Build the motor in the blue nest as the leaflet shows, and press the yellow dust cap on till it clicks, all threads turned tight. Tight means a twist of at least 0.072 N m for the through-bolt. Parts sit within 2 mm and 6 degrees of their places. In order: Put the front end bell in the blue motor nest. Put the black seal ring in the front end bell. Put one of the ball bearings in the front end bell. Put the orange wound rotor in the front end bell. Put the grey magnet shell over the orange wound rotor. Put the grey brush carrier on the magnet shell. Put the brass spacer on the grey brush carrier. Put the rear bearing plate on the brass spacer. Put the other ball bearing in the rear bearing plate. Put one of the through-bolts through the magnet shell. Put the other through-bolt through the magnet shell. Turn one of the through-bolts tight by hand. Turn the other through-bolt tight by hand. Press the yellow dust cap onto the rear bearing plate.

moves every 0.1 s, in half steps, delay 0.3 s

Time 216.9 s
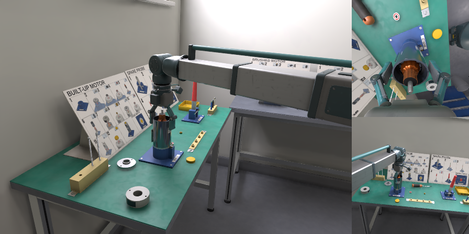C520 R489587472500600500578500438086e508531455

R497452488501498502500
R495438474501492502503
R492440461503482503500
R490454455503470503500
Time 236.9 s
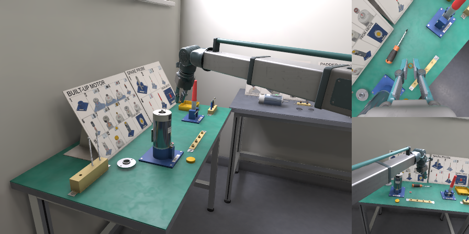C520 R504574518483589542593500537013e529523472

R455466367498484501500
R456468369498484501500
R457472375498484501500
R465486397500486500500
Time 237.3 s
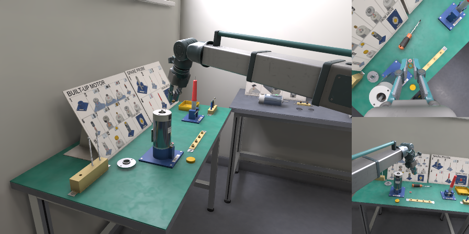C520 R498568499480589541590500544013e526519457

R474500424
R485506456
hold
hold
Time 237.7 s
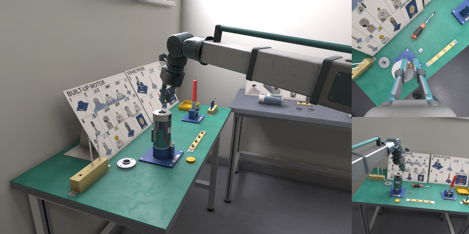C520 R491563476476589539585500553013e523515437

hold
hold
hold
hold
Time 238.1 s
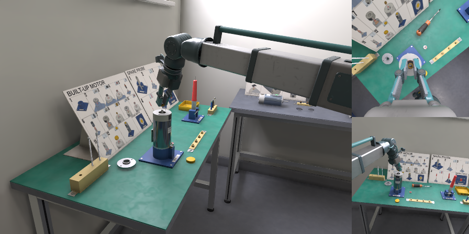C520 R489564473475589538584500554013e522516435

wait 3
R499508498
R499516498
R499520498
R499520498
R500518500
R500516500
R500516500
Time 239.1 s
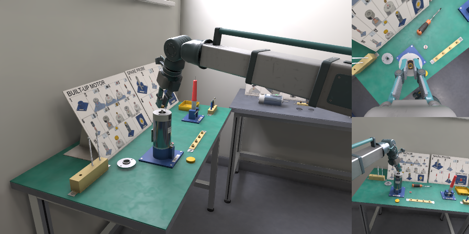C520 R489566472475589538584500554013e522518434

R500514500
R500510500
R500506500500500500510
R500502500500500500509
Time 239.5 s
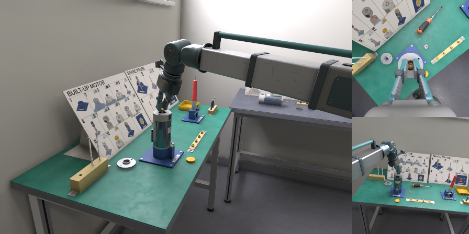C520 R489569472475589538584500554013e522520434

hold
hold
hold
hold
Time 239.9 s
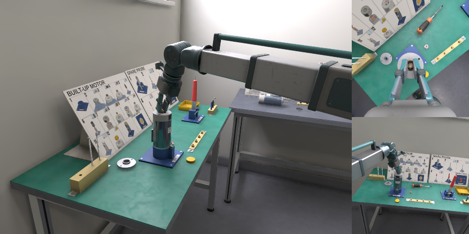C520 R489570472475589538584500554015e522521434

hold
hold
hold
hold
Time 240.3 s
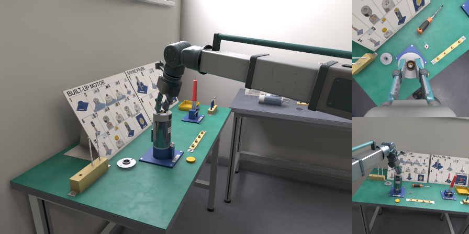C520 R489570472475589538584500554022e522521434

R493486496
R479474491500502500540
R448466476500508500540
R418472461500518500540
R394486451498524499540
R383500446498528499540
R387520447498528499535
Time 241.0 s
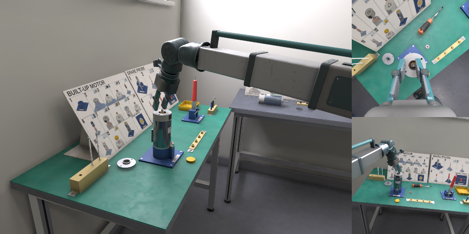C520 R486567471476589539585500553029e519518433

R399538452498526501500
R422556462500518500500
R446568475
R469576483
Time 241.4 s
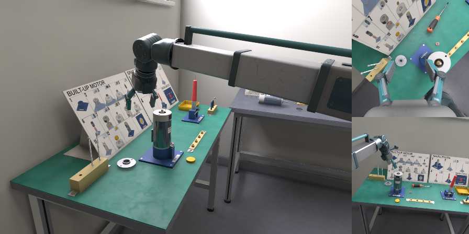C520 R468566463482590541592500540081e499517426

R485582491
R493586496
R498588499
R499588498
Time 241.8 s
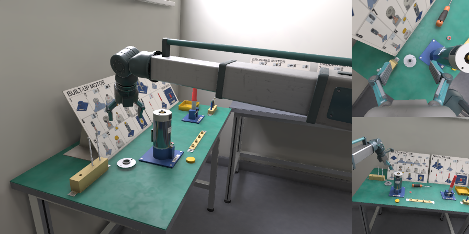C520 R457578457486590542595500532088e487529421

R500586500
R500586500
R500584500
R500582500
